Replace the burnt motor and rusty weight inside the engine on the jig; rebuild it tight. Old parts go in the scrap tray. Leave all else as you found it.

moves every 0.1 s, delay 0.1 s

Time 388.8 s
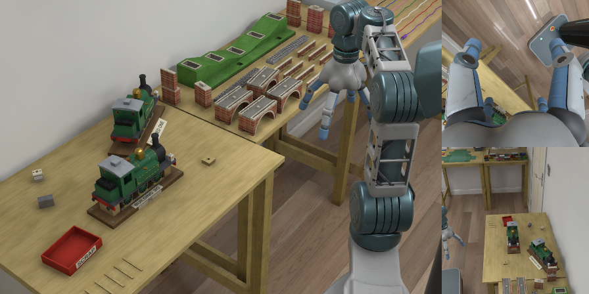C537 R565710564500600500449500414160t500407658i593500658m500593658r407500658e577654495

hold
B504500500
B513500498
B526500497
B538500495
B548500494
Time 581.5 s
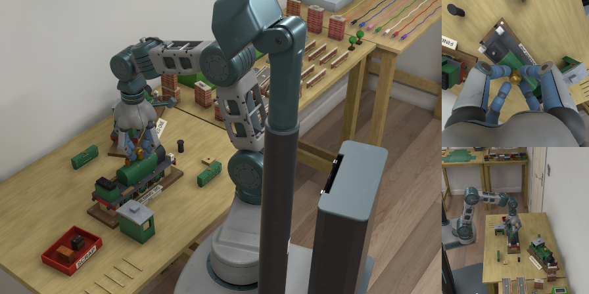C537 R437744575500600500455500411032t500475657i526500658m500525658r474500657e497657539

R500501499500441500500
R500502500500441500500
R499501500500444500500
R499500500501464500500
R501500500501486500500
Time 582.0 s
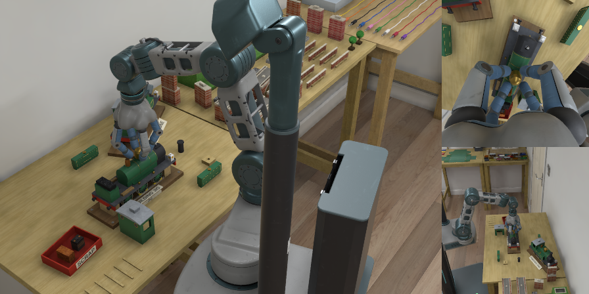C537 R437745575500600499554499416032t500475657i526500658m500526658r474500657e496658540

hold
hold
hold
R500500500500501500500t500505500i495500500m500494499r504500500
R500500500500502500500
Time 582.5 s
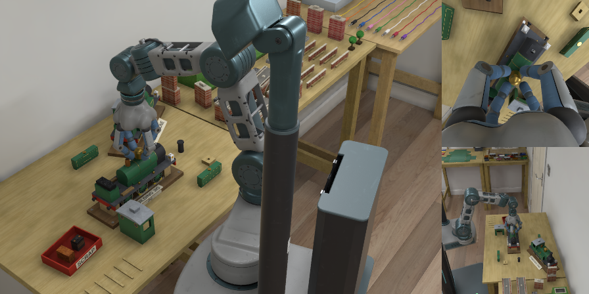C537 R438745575500600500564500423031t500475657i525500658m500525658r474500657e497658540

R499500500500505500500t500505500i495500500m500494500r504500500
R500500500500508500500i494500500m500498500r504500500
R500500500500516500500t500500499i499500500m500500499r505500501
R500500500500526500500t500502499i497500499m500497499r501500500
R500500500500540500500t500506498i492500496m500491497r506500497
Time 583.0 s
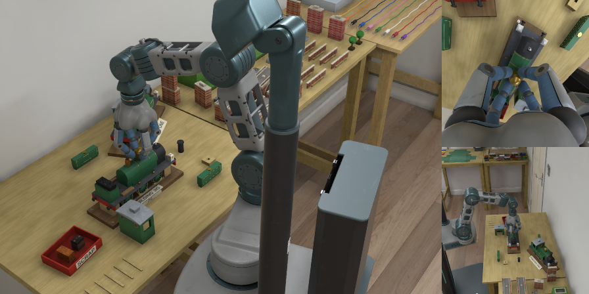C537 R438745575500600500549500413024t500478658i521500659m500522658r479500658e497658540

R500500500500552500500t500510496i486500493m500485494r512500493
R500500500500558500500t500511495i483500491m500483492r515500492
R500500500500559500500i484500492e503502500
R500500500500559500500
R500500500500560501500
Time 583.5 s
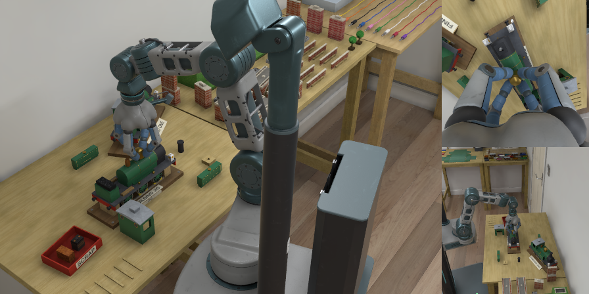C537 R438745575500600500458500409020t500480657i520500657m500520658r480500657e497657540

R499500500500560500500
R500500500500559500500
R500500500500559500500
R500500500500560500500
R500500500500560500500
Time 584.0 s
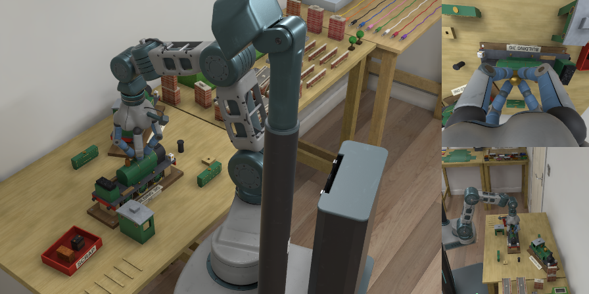C537 R438745575500600500400500492020t500480657i520500657m500520658r480500657e497657539

R500500500500559500500
R500500500500559500500
R500500500500559500500e501501501
R500500500500560500500
R500500500500560501500
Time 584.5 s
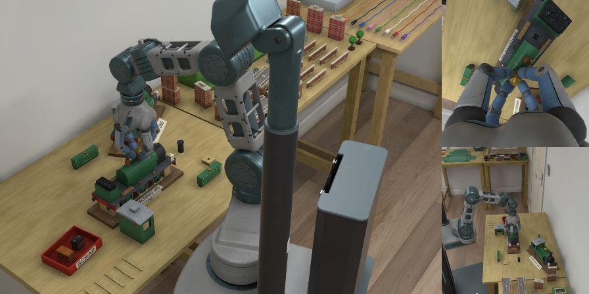C537 R438745575500600501445500583020t500480657i520500657m500520658r480500657e496656539

R500500500500559500500
R500500500500559500500
R500500500500559500500
R500500500500560500500
R500500500500560500500
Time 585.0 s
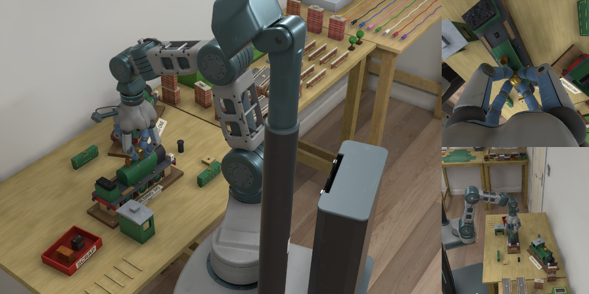C537 R438745575501600500546500589020t500480657i520500657m500520658r480500657e495656539

R500500500500559500500e501501500
R500500500500559500500
R500500500500559500500
R500500500500560500500
R500500500501556500500
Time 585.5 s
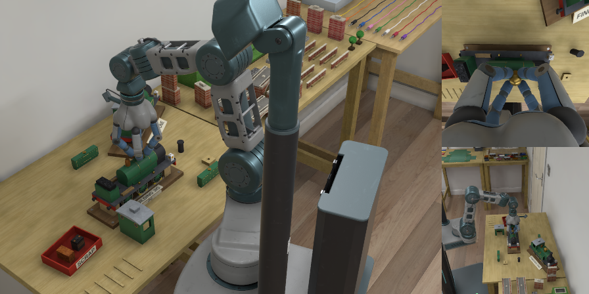C537 R438745575501600499600499503020t500480657i520500657m500520658r480500657e495656539

R500500500500536500500
R500500500500514500500
Rt500508497i487500494m500486494r512500494
Rt500506498i489500495m500488495r510500495
hold
R500500500500498500500t500503499i494500498m500494498r505500498
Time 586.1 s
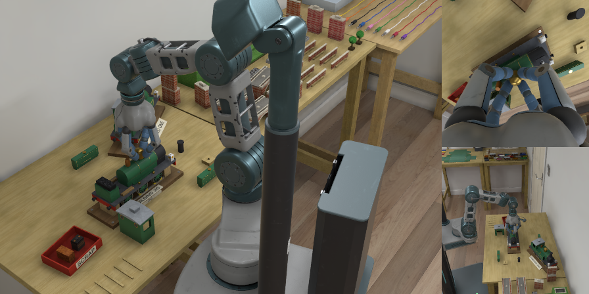C537 R438745575500600500592500461021t500480657i520500658m500520658r480500657e494655538

R500500500500496500500t500500499i499500500m500500499r501500500
R500500500500488500500t500498500i502500500m500502500r498500500
R500499500500477500500t500496500i504500500m500504500r496500500
R500498500500463500500
R500498500500451500500i503500500m500503500
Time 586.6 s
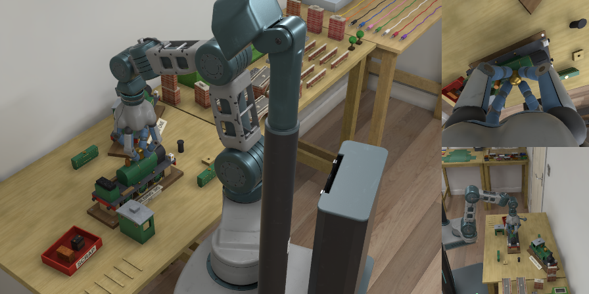C537 R438745575500600500597500478026t500477658i522500658m500523658r477500658e494655538

R500499500500444500500t500499500
R500499500500442500500t500499500e504503503
R500500500500441500500
R501500500500441500500
R499500499500440500500
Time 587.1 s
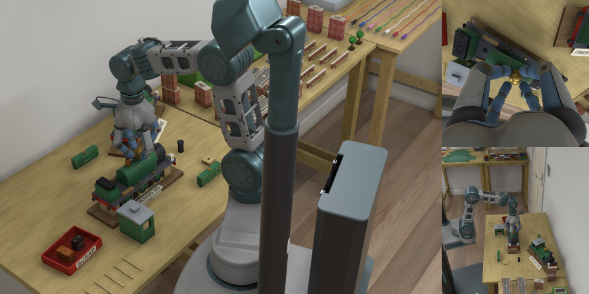C537 R438744575500600500574499567031t500475658i525500658m500525658r475500658e496656539

R499500500500441500500
R500500500500441500500i500500499m500500499
R500500500500441500500
R500500500500441499500
R500500500500441499500
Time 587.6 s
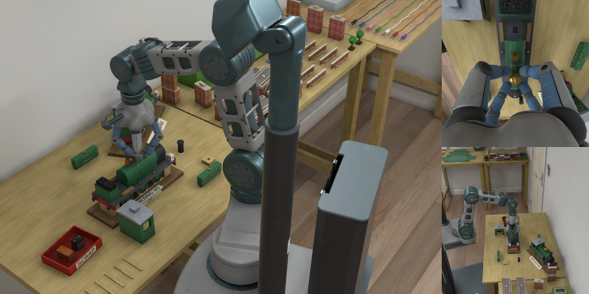C537 R437744575500600501477499597031t500475658i525500657m500525657r475500658e496656539

R500500500500441500500
R500500500500441500500
R500500500500441500500
R500500500500441500500e502503502
R500500500500441500500
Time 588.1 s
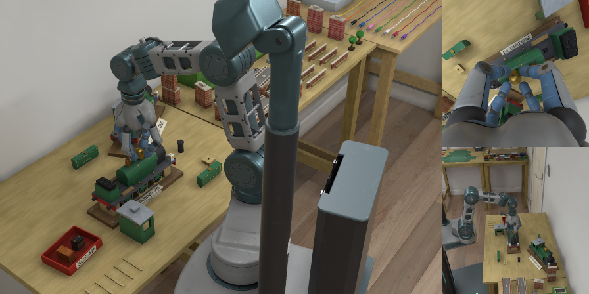C537 R437744575500600500404500528031t500475658i525500657m500525657r475500658e496656539

R501500500500441500500
R499500500500440500500
R499500500501440500500
R500499500501441500500
R500500499500441500500
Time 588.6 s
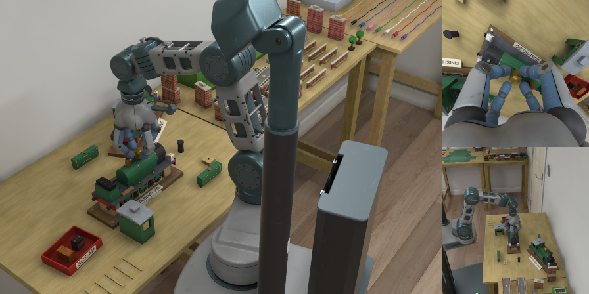C537 R437744575499600500429499429031t500475658i525500657m500525657r475500658e497657539

R500500500500441500500
R500501500500441500500
R500501500501441500500
R500502500501441500500e501504501
R500502500500454500500
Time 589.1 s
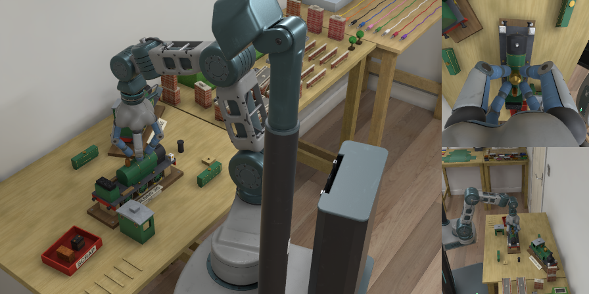C537 R437744575500600500527500404031t500475658i525500657m500525657r475500658e496657540

R501501500500476500500
hold
hold
hold
R500500500500501500500t500506500i496500500m500496500r505500500
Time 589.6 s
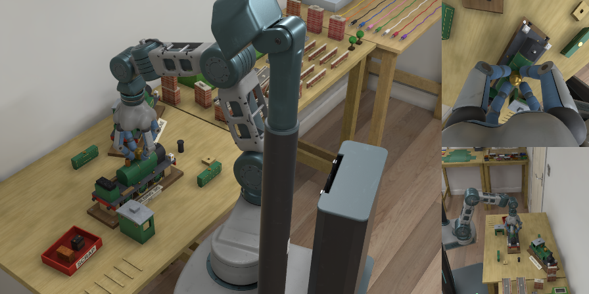C537 R437745575500600500564500424031t500475658i525500657m500525657r475500658e497658540

R500500500500502500500
R500500500500505500500t500506500i496500500m500496500r505500500
R500500500500508500500t500501500i496500501m500496501r505500500
R500500500500516500500t500502499i499500500m500499500r502500499
R500500500500526500500t500507497i492500496m500492496r508500496
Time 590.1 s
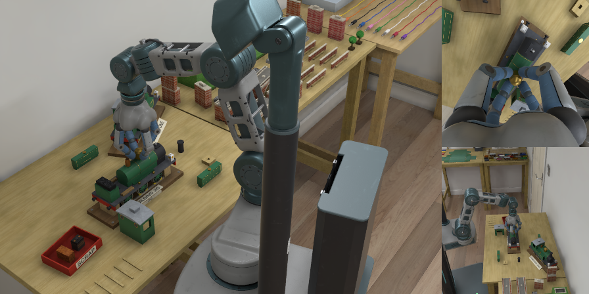C537 R437745575500600500559500419023t500480658i522500658m500522658r479500658e497658540

R500500500500540500500t500511494i486500492m500486492r515500492
R500500500500552500500t500513493i482500490m500482490r519500490
R500500499500558500500i483500491m500483491
R500499499500559500500
R500499499500559500500
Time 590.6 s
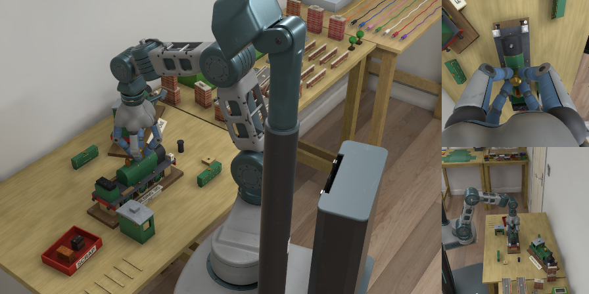C537 R438745575500600500489500401020t500481657i520500657m500520657r481500657e497657540

R500499500500560500500t500512495
R500499500500560500500e501502501
R500499500500559500500
R500500500500559501500
R499500500499560500500
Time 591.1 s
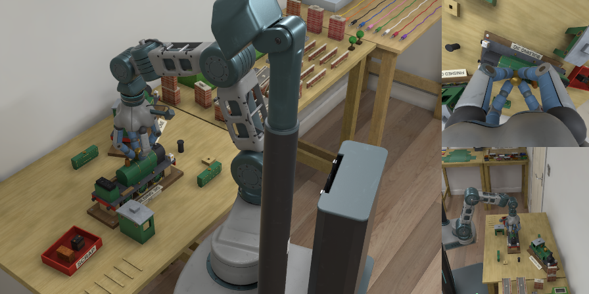C537 R438745575500600500408500462020t500481657i520500657m500520657r481500657e497657540

R500499500499560500500
R500500500500559500500
R500500500501559500500
R499499500500559500500
R499500500500560501500
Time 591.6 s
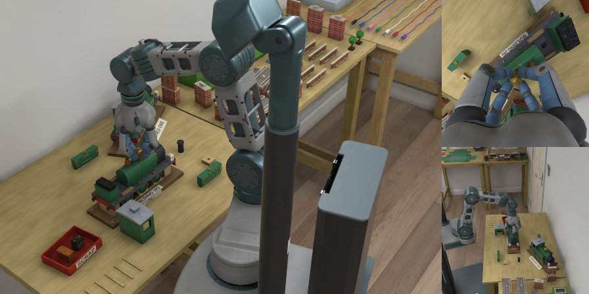C537 R438745575500600500422500562020t500481657i520500657m500520657r481500657e496656539

R500500501500560501500
R500499501500559500500e501501501
R500500501500559500500
R500500501500560500500
R500500501500560500500
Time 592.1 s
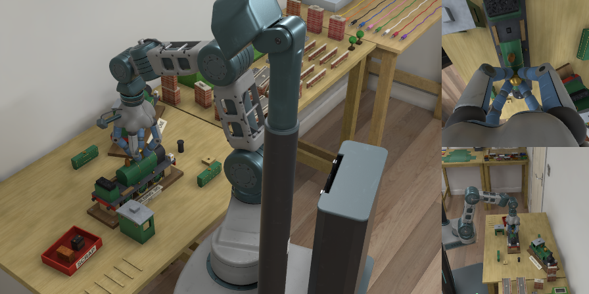C537 R438745574500600500515500599020t500481657i520500657m500520657r481500657e496656539

R500500501500560500500
R500500500501558500500
R500500500500490500500
hold
hold
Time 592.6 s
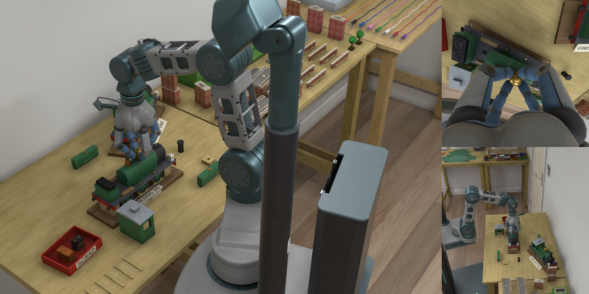C537 R438745574501600500576500565020t500481657i520500657m500521657r481500657e495656539

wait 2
Rt500509496i487500494m500487494r513500494
R500501500t500503499i496500498m500496498r505500498
Rt500499500i501500500m500501500r499500500
R500500500t500497500i503500500m500503500r497500500
R500494500t500495500i505500500m500505500r495500500
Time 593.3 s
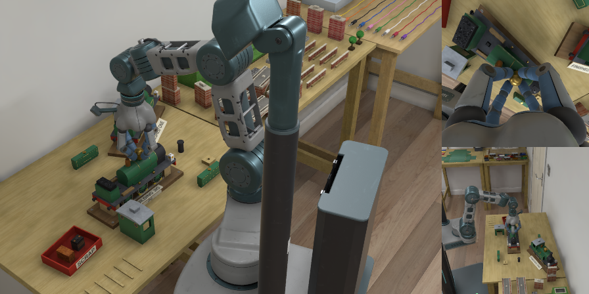C537 R438745574500600500565500576022t500480658i521500657m500522657r480500658e495656539

R501485501500498500500t500491500i508500500m500508500r493500500
R503478505500491500500t500494500i505500500m500504500
R506478512500483500500r497500500
R513488524500474500500
R519499535500468500500
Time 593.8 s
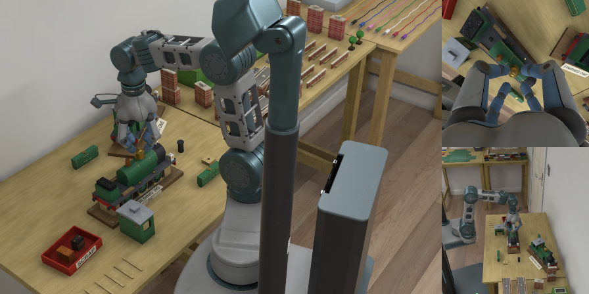C537 R439738577500600500555500583037t500472658i528500657m500528657r472500658e497655538

R524511541500467500500
R524517543500469500500
R523522542500472500500
R522524541501473500500e501512524
R522527540501472500500
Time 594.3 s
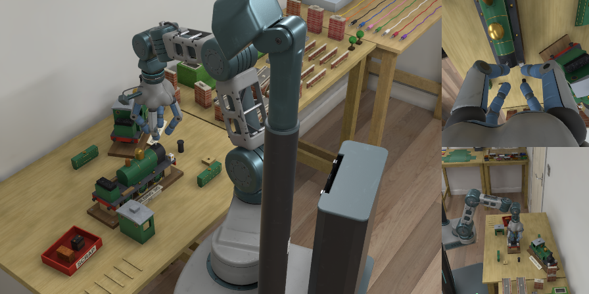C537 R450743597500600499504501600037t500472658i528500657m500528657r472500658e497658547

R522528538501473500500
R518528533501478500500
R515527527501484500500
R511522518
R506516511501497500500
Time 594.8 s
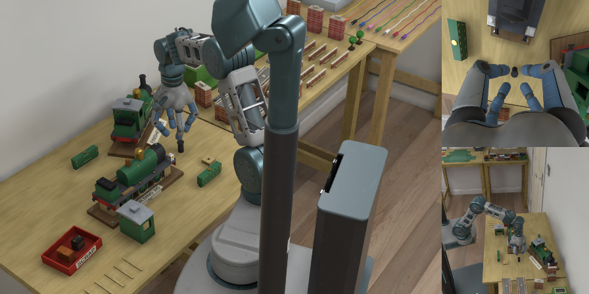C537 R460757615500600499463501593037t500472658i528500657m500528657r472500658e497665559

R502508504
hold
hold
hold
hold
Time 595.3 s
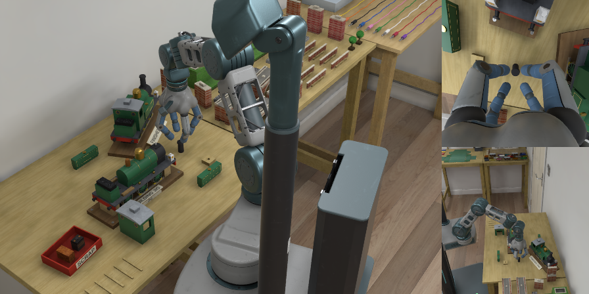C537 R462761618500600500460500592037t500472658i528500657m500528657r472500658e497667562

hold
R500507500t500501499r501500499
R499514500t500501500i499500501r501500500
R499520500r500500501
R500522499r499500500
R500520499
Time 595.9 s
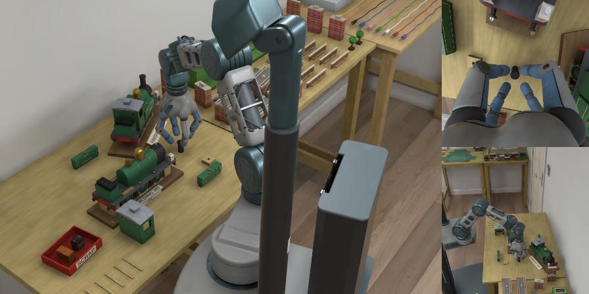C537 R462766618500600500460500592036t500473657i528500658m500528657r473500658e496669563

R500516500
R500509500
hold
hold
hold
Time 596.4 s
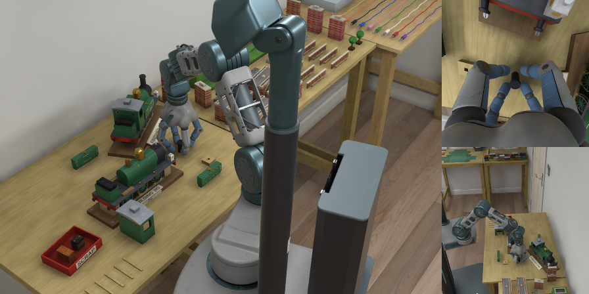C537 R462773618500600500460500592036t500473658i527500658m500528657r472500657e494671565

hold
Rt500505500i494500500m500496501r504500501
hold
Rt500506500i494500499m500495500r505500500
Rt500506500i494500500m500494500r506500500
Rt500506500i494500500m500494500r506500500
Rt500506500i495500500m500495500r506500500
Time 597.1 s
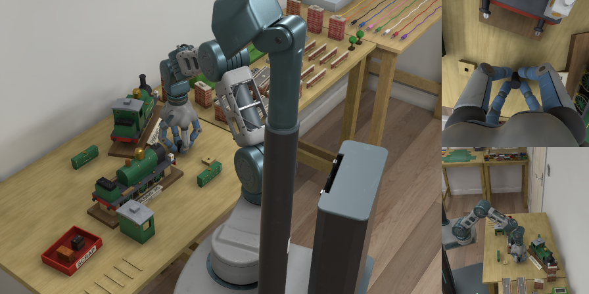C537 R462773618500600500460500592024t500480658i520500658m500523658r477500658e494671565

Rt500506500i494500500m500494500r506500500
Rt500506500i494500500m500494500r506500500
Rt500503498i496500498m500496498r504500498
Rt500506496i491500495m500491495r510500495
Rt500510494i485500491m500485491r515500491
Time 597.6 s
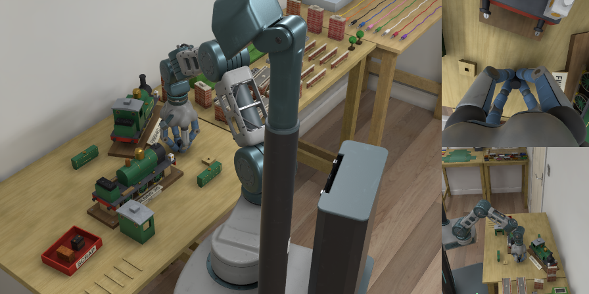C537 R462773618500600500460500592014t500485659i516500659m500518659r483500659e494670565

Rt500510494i484500491m500484491r516500491
R500497500
R500491500500498500500
R499485499500490500500r515500492
R498481497500476500500
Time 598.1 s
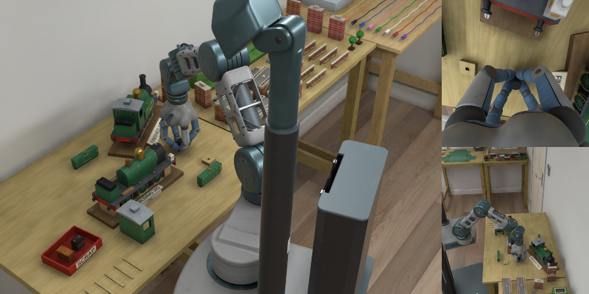C537 R462772618500600500459500591012t500486657i515500658m500517657r484500658e495670565

R497480494500465500500e506496491
R497481493500458500500e507497491
R496482491500455500500
R495482490500454500500
R493482488500454500500
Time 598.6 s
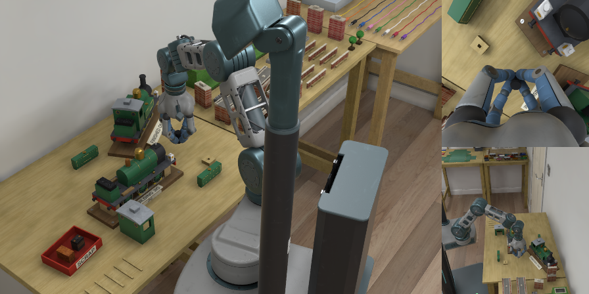C537 R461762615500600500414500551012t500486657i515500658m500517657r484500658e498667560

R494483486499454500500
R493483485500454500500
R493483485500454499500
R492483484500454499500
R492484483500454500500e504497489
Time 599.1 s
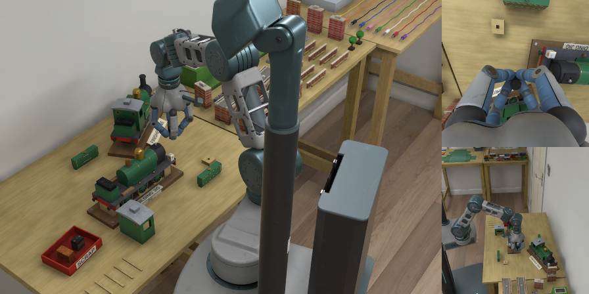C537 R457753608500600500404500472012t500486657i515500658m500517657r484500658e499663554

R492485483500454500500e505498489
R493484483500455500500
R492486484499455500500
R492488484499454500500
R492489484500454500500
